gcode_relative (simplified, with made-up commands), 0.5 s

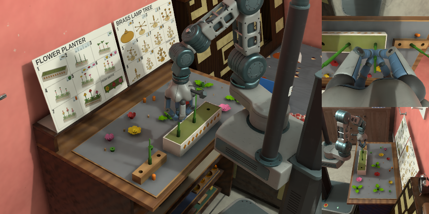R 309 212 166, 0 -1 -100, 54 84 -1, 4, tips 0 -11 157, 10 0 157, 0 13 158, -13 0 157. Camera -588 1130 1089, 61 -56 -57, -67 -74 1

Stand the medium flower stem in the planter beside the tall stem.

G91 G1 X-0.7 Y-0.6 Z-5.3 A0.0 B0.0 C0.0 S9.1
M100 (thumb) 0.0 -8.0 2.6
M100 (index) 10.2 0.0 3.5
M100 (middle) 0.0 12.4 4.7
M100 (ring) -11.1 0.0 3.9
